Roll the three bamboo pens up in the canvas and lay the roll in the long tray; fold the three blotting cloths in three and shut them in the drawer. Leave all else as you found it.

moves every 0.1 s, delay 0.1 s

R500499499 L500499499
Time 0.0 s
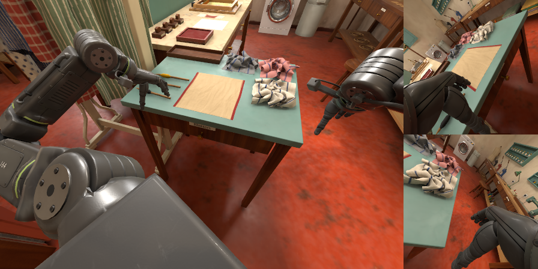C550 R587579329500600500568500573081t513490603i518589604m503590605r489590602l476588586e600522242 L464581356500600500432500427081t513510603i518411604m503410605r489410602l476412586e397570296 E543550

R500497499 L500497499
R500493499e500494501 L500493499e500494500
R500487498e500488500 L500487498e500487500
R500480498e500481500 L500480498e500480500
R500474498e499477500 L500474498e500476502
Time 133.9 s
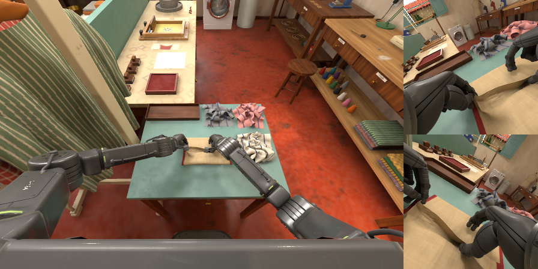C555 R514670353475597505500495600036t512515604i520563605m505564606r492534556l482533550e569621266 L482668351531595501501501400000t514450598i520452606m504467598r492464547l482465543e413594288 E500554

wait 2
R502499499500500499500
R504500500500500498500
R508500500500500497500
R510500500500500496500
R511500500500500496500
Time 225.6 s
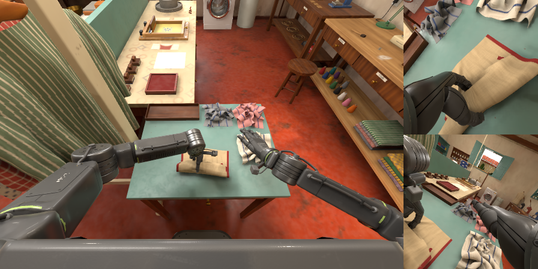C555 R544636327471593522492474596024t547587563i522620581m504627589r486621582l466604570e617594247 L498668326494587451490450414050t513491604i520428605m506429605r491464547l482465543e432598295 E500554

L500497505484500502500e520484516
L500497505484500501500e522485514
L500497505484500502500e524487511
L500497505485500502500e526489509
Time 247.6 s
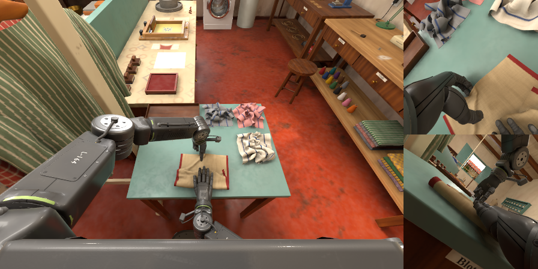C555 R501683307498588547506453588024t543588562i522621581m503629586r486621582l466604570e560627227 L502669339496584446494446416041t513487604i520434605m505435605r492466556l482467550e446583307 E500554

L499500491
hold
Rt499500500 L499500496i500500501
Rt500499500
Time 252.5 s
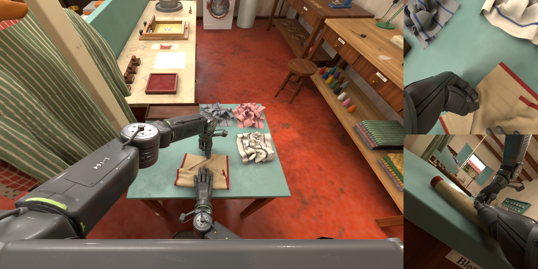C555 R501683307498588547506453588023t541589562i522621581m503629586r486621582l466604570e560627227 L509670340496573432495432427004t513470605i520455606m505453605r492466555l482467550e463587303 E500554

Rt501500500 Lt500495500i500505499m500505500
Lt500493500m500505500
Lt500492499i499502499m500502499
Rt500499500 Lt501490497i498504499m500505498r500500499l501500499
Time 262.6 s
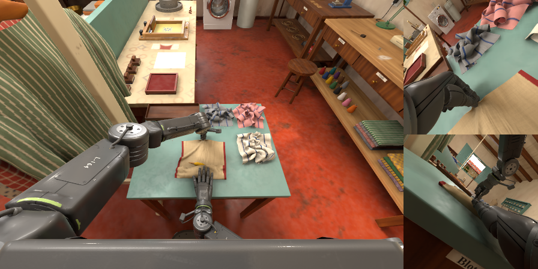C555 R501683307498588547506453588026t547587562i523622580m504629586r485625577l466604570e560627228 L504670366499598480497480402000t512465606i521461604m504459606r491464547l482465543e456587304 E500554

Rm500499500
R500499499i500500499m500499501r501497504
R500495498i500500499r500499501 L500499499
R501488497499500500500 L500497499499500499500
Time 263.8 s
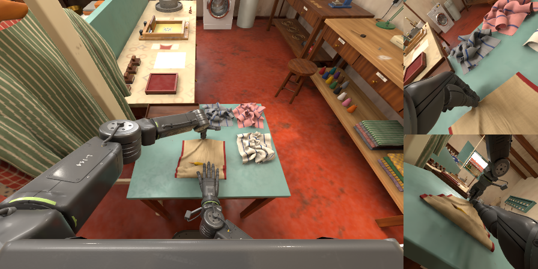C555 R507669306494591542506459591025t547587562i523621581m504629586r485621582l466604570e568625222 L504666364503597478497478403000t512465606i521461604m504459606r491464547l482465543e451586305 E500554

R528483504496499504500 L499486496498499496500
R529484505496499504500e532492505 L499486495498500496500
R529484506496498503500e534490508 L499486495498499496500
R529485507497498503500e533489509 L499486496498499496500
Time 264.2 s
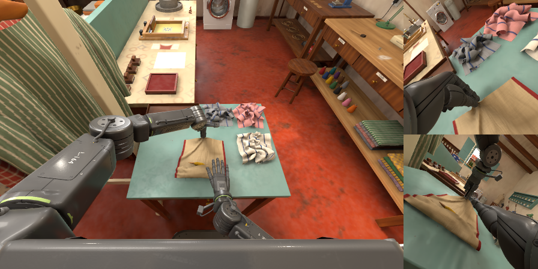C555 R516664308489592537506464593025t547587562i523621581m504629586r485621582l466604570e577623222 L504661363508597476497476403000t512465606i521461604m504459606r491464547l482465543e446583307 E500554

R528484507497498503500e532488509 L499487496499499497500
R527484507496499503500 L499487495499500496500
R525483507495499504500 L499488494498499496500
R523483508494498504500 L498488494497499495500
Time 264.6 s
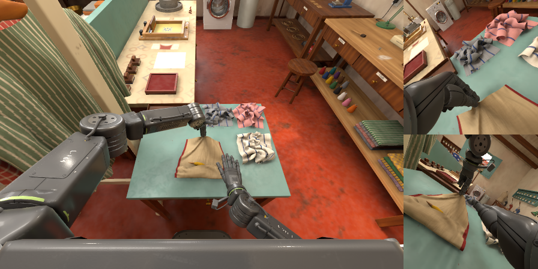C555 R525659310485593533505467594025t547587562i523621581m504629586r485621582l466604570e589619225 L504657362512596474497475403000t512465606i521461604m504459606r491464547l482465543e442581307 E500554

R521483510493498505500 L498489493497498495500
R521483512492498505500 L498489493497499495500
R520484513491499506500 L499489491497498495500
R520483515491499506500 L499489491497498495500
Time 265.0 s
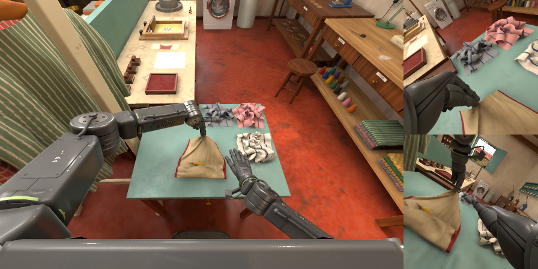C555 R533653314479595524505477597025t547587562i523621581m504629586r485621582l466604570e598614230 L503653360518594471497471404000t512465606i521461604m504459606r491464547l482465543e437580307 E500554

R519483517492499506500 L498489490497498495500
R519483518492498506500 L498490490497499495500
R518483519492498505500 L498490489497499495500
R518484519492499505500 L498490488497499495500
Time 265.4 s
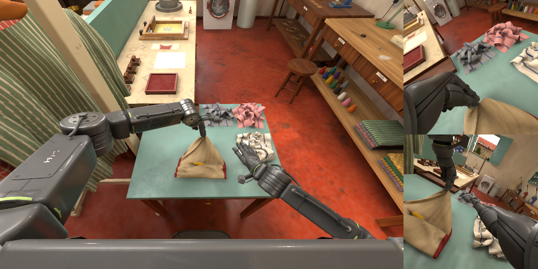C555 R540647319471595513504487599025t547587562i523621581m504629586r485621582l466604570e607608238 L503649357524592469497468405000t512465606i521461604m504459606r491464547l482465543e433580306 E500554

R515486517493499505500 L499492489498499495500
R512488513494499504500 L498493491498499496500
R506492508 L499496494
hold
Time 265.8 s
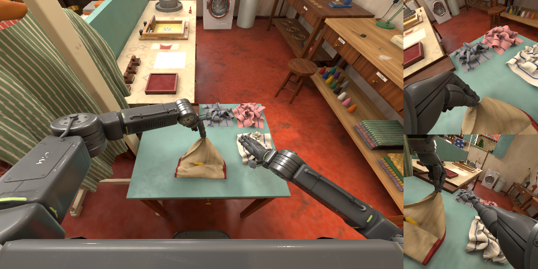C555 R545643325466594505503496600025t547587562i523621581m504629586r485621582l466604570e612601245 L503647353530589467497466406000t512465606i521461604m504458607r491464547l482465543e429579305 E500554

hold
R500500499
hold
hold
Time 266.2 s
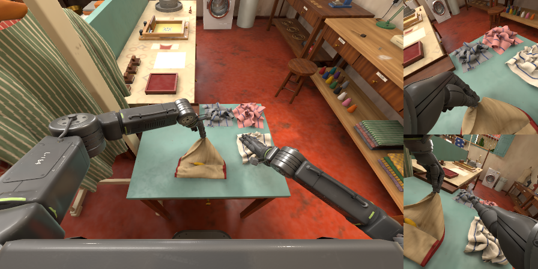C555 R545642326466594504503497600025t547587562i523621581m504629586r485621582l466604570e613600246 L503647353530589466497466406000t512465606i521461604m504458607r491464547l482465543e428579305 E500554

hold
hold
Rt501499501i500500499l500500499
Rt513488507i499494506m500496503r500496504l500499500
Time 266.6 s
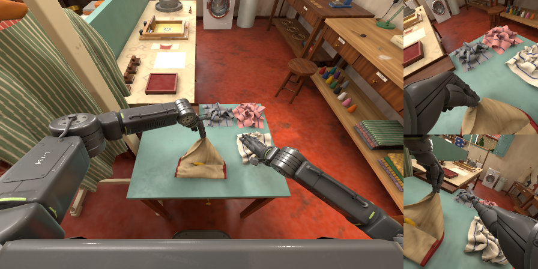C555 R545642326466594504503497600025t547587562i523621581m504629586r485621582l466604570e613600246 L503647353530589466497465406000t512465606i521461604m504458607r491464547l482465543e428579305 E500554

Rt519465522i499484515m501487511r502469518l501488511
Rt505440535i498479517m502474516r504429509l507455515
Rt472424536i499480513m502470515r506420475l514434493
Rt453433522i499483509m501474509r505446456l513443468
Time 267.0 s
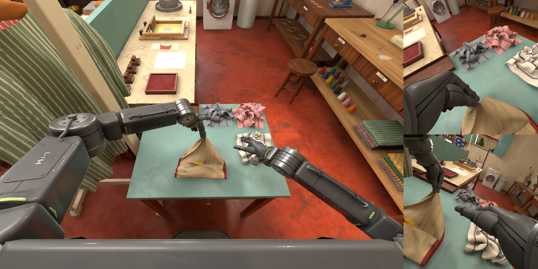C555 R545642326466594504503497600041t564558582i521606595m504616596r487588600l469589585e613600246 L503647353530589466497465406000t512465606i521461604m504458607r491464547l482465543e428579305 E500554

Rt460457507r503481464l513475463
Rt478478498l506496482
Rt493491498r500499496l501500493
R497499499t494497499r500500498 L499500500
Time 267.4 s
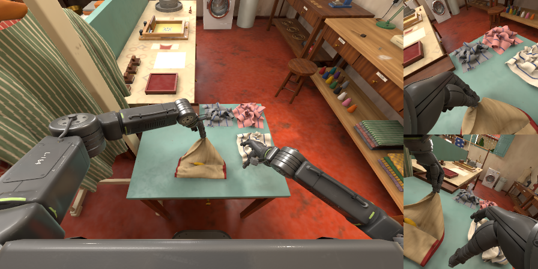C555 R545642326466594504503497600081t518491604i520590604m505590605r492534557l482532553e613600246 L503647353530589466497465406000t512465606i521461604m504458607r491464547l482465543e428579305 E500554

R492500498500500499500 L500503502501500501500
R485501498500501497500 L500507505501501503500
R477503497500501495500 L501512509502501505500
R472504497500501494500e476521513 L500515511503502506500
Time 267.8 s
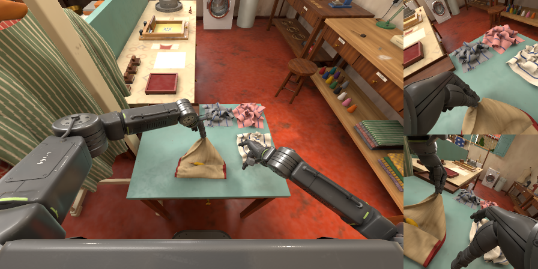C555 R542643326468595504504497600081t513490603i520590604m505590605r492534555l482533550e611602247 L503648354528590467497466406000t512465606i521461604m504458607r491464547l482465543e429580305 E500554

R470504497500501493500 L501516512503502506500
R469505497500501493500 L500515511503502506500
R469505498500501493500 L500514510503502506500
R469505498500501494500 L500513508504502506500
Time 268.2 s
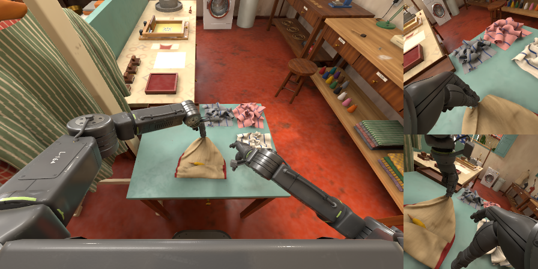C555 R533645325475597505505497600081t513490603i520590604m505590605r492534555l482533550e602610250 L504654359521593469497469405000t512465606i521461604m504459606r491464547l482465543e436581306 E500554

R470505498500501495500 L500513507503501505500
R470506497500500495500 L500512507503501504500
R470507497501500495500 L500512506502501504500e516502500
R471508498501500495500 L500511506503501504500e516501501
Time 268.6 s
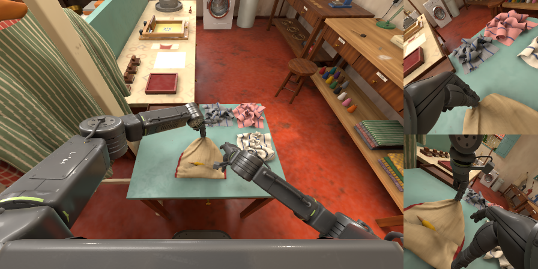C555 R523647324482598505505496600081t513490603i520590604m505590605r492534555l482533550e592616254 L504659362515595471497471404000t512465606i521461604m504459606r491464547l482465543e441583306 E500554

R470509498501500496500 L500510506503501504500
R471509498500500496500 L500510505503501503500
R471509498500500496500 L501509504502501503500
R473508498500500496500e468509502 L500509503502501503500
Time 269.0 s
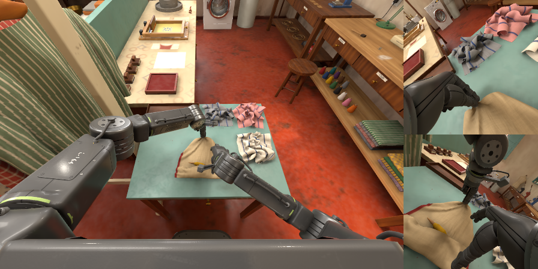C555 R513650324487599505505495600081t513490603i520590604m505590605r492534555l482533550e582620257 L503663364510596474497474403000t512465606i521461604m504459606r491464547l482465543e446583306 E500554

R476508498501500497500e469510496 L500507502502500503500
R483506498501500497500e474509493 L500505501502500503500
R490503499e484505495
R496501499
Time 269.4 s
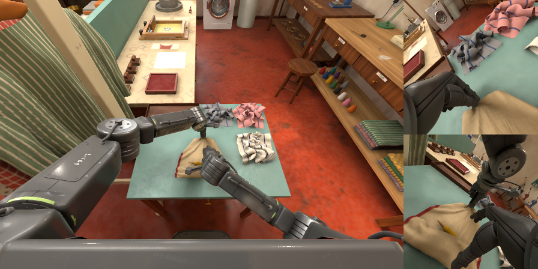C555 R505653324491599506505495600081t513490603i520590604m505590605r492534555l482533550e571623256 L504665365507597476497476403000t512465606i521461604m504459606r491464547l482465543e450585306 E500554

R499500499500500500500 L500499499500500500500
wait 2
R500500499 L499499499
R498502499
R497504499500501499500e493502497
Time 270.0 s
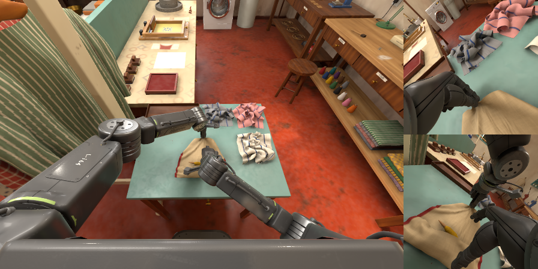C555 R505653324492599506505495600081t513490603i520590604m505590605r492534555l482533550e570624255 L504666365506597476497476403000t512465606i521461604m504459606r491464547l482465543e451585305 E500554

R496505499e491503496
R496506499499501499500e491503497
R497506499499500499500
R497506499
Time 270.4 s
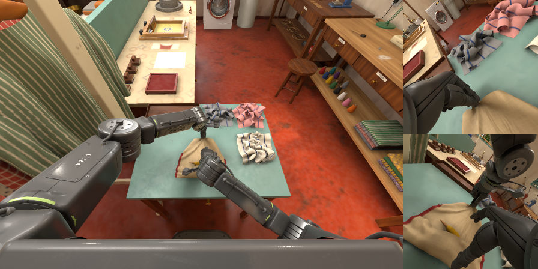C555 R504655324492600505506495600081t513490603i520590604m505590605r492534555l482533550e567625254 L504666365506597476497476403000t512465606i521461604m504459606r491464547l482465543e451585306 E500554

R497506499500500498500
R497506499
R496506499499501499500
R496505499499501499500
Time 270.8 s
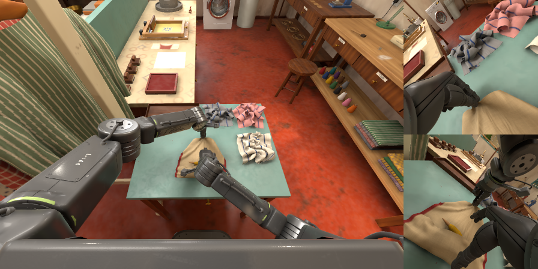C555 R503657324494600505506496600081t513490603i520590604m505590605r492534555l482533550e566625254 L504665365506597476497476403000t512465606i521461604m504459606r491464547l482465543e450585306 E500554

R497506499
R498506499
R498506499500500499500
R497506499499500498500
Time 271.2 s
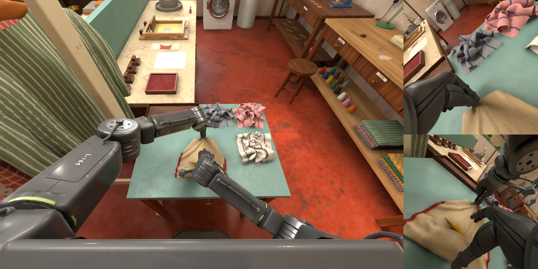C555 R502660324495600504507497600081t513490603i520590604m505590605r492534555l482533550e564625254 L504665365506597476497476403000t512465606i521461604m504459606r491464547l482465543e451585306 E500554

R497506499
R497506499
R498506499
R499506499
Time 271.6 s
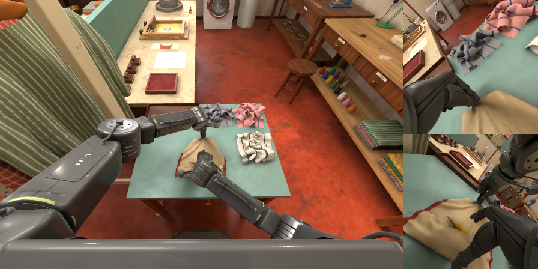C555 R501662324497600503507497600081t513490603i520590604m505590605r492534555l482533550e563625254 L504665365506597476497476403000t512465606i521461604m504459606r491464547l482465543e451585306 E500554

R499506499500500499500
R499507499
R498507499
R498507500
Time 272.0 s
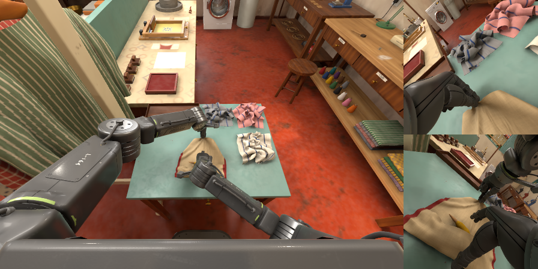C555 R501664323498600503507498600081t513490603i520590604m505590605r492534555l482533550e562625254 L504665365506597476497476403000t512465606i521461604m504459606r491464547l482465543e450585306 E500554

R498506499
R499506499
R499506499
R499507499
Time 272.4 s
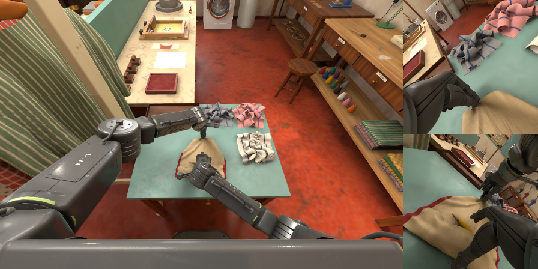C555 R500667324498600503507497600081t513490603i520590604m505590605r492534555l482533550e561625254 L504665365506597476497476403000t512465606i521461604m504459606r491464547l482465543e451585306 E500554

R499507499
R499507499
R499506499
R499506499
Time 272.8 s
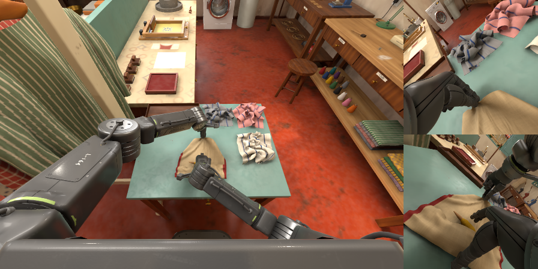C555 R500669324498600503507497600081t513490603i520590604m505590605r492534555l482533550e561626254 L504665365506597476497476403000t512465606i521461604m504459606r491464547l482465543e451585306 E500554

hold
hold
R500500499
hold
hold
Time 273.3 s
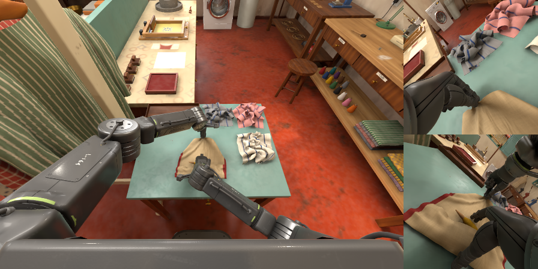C555 R499671324498600503507497600081t513490603i520590604m505590605r492534555l482533550e560626254 L504665365506597476497476403000t512465606i521461604m504459606r491464547l482465543e451585306 E500554

R500499498t500503501i500496501m500496500
R500499497t500504501i500495502m500498500
R500499496t500509502i500493502m500496500r500500498l500500498
R500499496t500503500i500494500m500496500r500500501l500500499
Rt499504500i500497500m500495500r500500501
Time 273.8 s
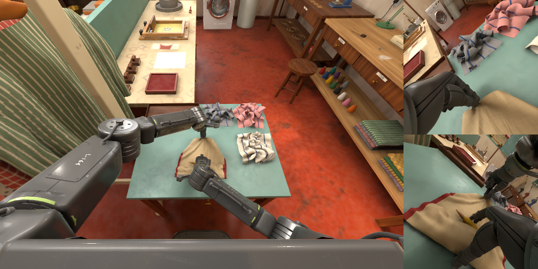C555 R499671323498600503507497600079t513494605i520585606m505587605r492534555l482533550e561626253 L504665365506597476497476403000t512465606i521461604m504459606r491464547l482465543e451585306 E500554

R500500497t499503499i500498499m500495500r500500501l500500501
R499500497t500504500i500498500m500495500
R499500496t500502500i500499500m500499500
R499499497500501500500t500507501i500496500m500496500r500500498l500501499
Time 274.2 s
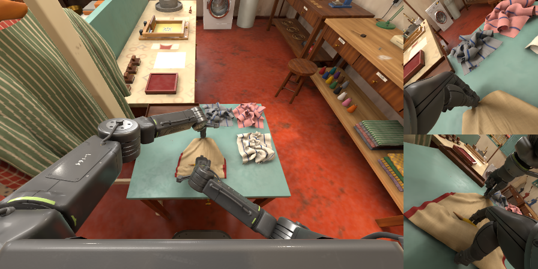C555 R499671322498600503507497600069t513499604i520580605m505581605r492534556l482532550e561626253 L504665365506597476497476403000t512465606i521461604m504459606r491464547l482465543e451585306 E500554

R500499497t500505500i500496500m500495500r499500500l500501500
R500499497i500496500r500500501
R500500497t500503500i500496500m500495500r500500501l500500501
R500500497t500503500i500496500m500495500
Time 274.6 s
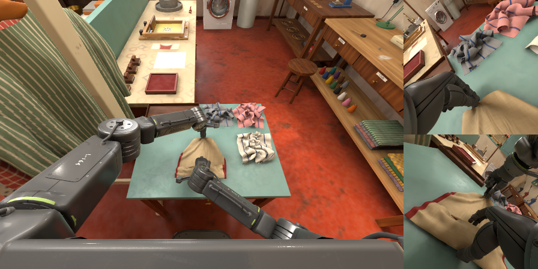C555 R499671321498600503508498600059t513505605i520576605m505576605r491534555l482533550e560626252 L504665365506597476497476403000t512465606i521461604m504459606r491464547l482465543e451585306 E500554

R500500497t500504500i500496500m500495500
R499499496i500496500m500495500
Rt500499500i500500499m500499500
Rt500505500i500498500m500497500r500500499l501500499
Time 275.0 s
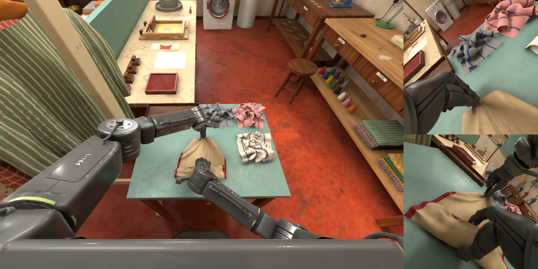C555 R499671321498600503508498600053t513506605i520572605m505573605r492534556l482533550e561626251 L504665365506597476497476403000t512465606i521461604m504459606r491464547l482465543e451585306 E500554

Rt500510499i500496500m500495499r500500497l501500498
hold
Ri499495500l501500498
Rt500510500i499494500m500494500r500500498l500500498
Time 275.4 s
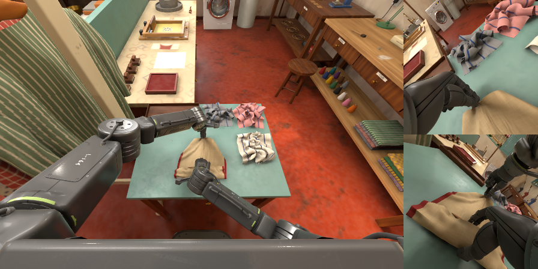C555 R499671320498600503508498600052t513508604i520572605m505572605r492534554l482533549e560626251 L504665365506597476497476403000t512465606i521461604m504459606r491464547l482465543e451585306 E500554

Rm500494500r500500498l500500498
Rr500500498l500500498
Rm500495499r500500498l500500498
Rr500500498
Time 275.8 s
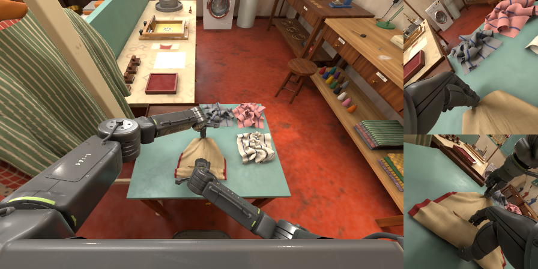C555 R499671320498600503508498600051t512508605i520572605m505571606r492534552l482533547e560626251 L504665365506597476497476403000t512465606i521461604m504459606r491464547l482465543e451585306 E500554

hold
Rt501506500i500496500m500498500r500501500
Rt501500500i500501500m500503500r500500503l501499502
Rt501495500i500504500m500506500l500499504
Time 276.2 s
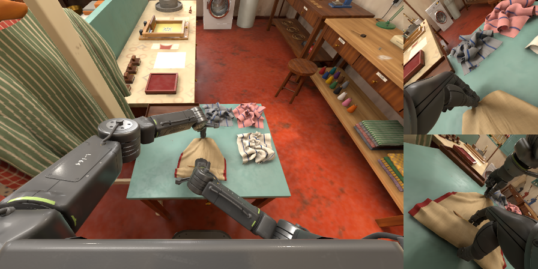C555 R499671320498600503508498600051t512508605i520572605m505570605r492533550l482533545e560626251 L504665365506597476497476403000t512465606i521461604m504459606r491464547l482465543e451585306 E500554

R500500500t501494500i500505500m500506500r500499503
Rr500500502
Rt500498500r500500502l500500501
Rl500500501
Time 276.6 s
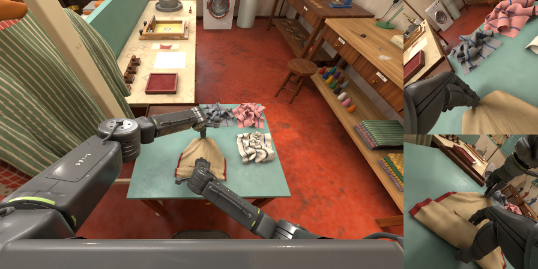C555 R499671320498600503508498600062t513502605i520577605m505576606r492533553l482532549e560626251 L504665365506597476497476403000t512465606i521461604m504459606r491464547l482465543e451585306 E500554

hold
Rr500501501
R500499499
R500495499
R500491499
R500485499
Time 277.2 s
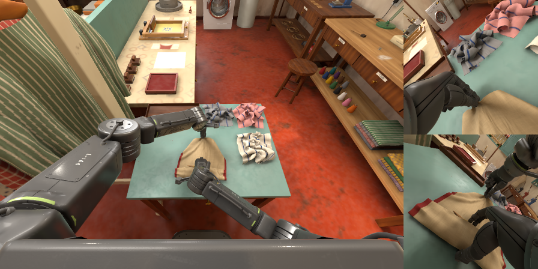C555 R499670320498600503508498600062t513502605i520577605m505577606r492534555l482532550e560626251 L504665365506597476497476403000t512465606i521461604m504459606r491464547l482465543e451585306 E500554

R501481499t500502500i500497500m500497500e503498505
R502478500500499502500t500504500i500495500m500495500 L500499499500500499500
R506477501499499504500i500495500 L500499499499500497500
R516475504498499507500t500504500i500496500m500496500 L499499499499499495500
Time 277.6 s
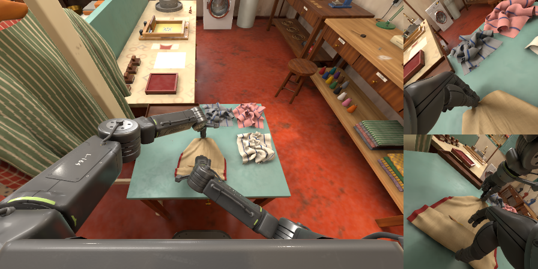C555 R499665320498600503507498600058t513503605i520575605m505574606r492534555l482532550e561626252 L504666365507597476497476403000t512465606i521461604m504459606r491464547l482465543e451585306 E500554

R526475508498499509500t500501500i500499500m500499500 L499499499499498494500
R536475512498499511500t500506500i500497500m500497499r500500499l501501499 L499499499498498494500
R542476516498499512500t500503500i500497500m500497500r500499500l501500500 L499499499498498493500
R542479518497499512500t499500500i500499500m500499500 L499500499498498493500
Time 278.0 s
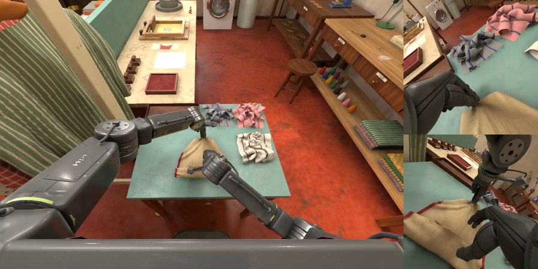C555 R508656324486599500506501600049t513508605i520570605m505570605r492534555l482533549e570625252 L504665365514595474497474404000t512465606i521461604m504459606r491464547l482465543e449586305 E500554

R538483521496500511500t500504500i500497500m500497500e534487510 L499500499498498492500
R534487525493500510500t500501500i500499500m500499500 L499500499497498492500
R531490530491501509500t500503500i500498500m500498500r500501500 L498499499497498491500
R530492536489501509500t500500499i500501500m500501500 L498499499497498491500
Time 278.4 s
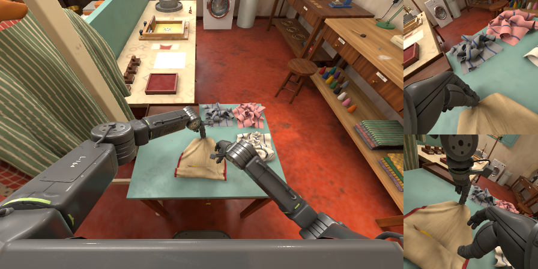C555 R521650331473596494505508600045t513511605i520568605m505568605r492533555l483532550e581621255 L504666366523593471497471404000t512465606i521461604m504459606r491464547l482465543e446587305 E500554

R528493540489502509500i500501500 L498499499497497491500
R525494541489502510500t500499500i500501500m500501500e509481537 L498500498497497491500
R521495541489502510500e507478539 L498500498497497491500
R514497538489502508500i500499500e504477540 L498499498497497491500
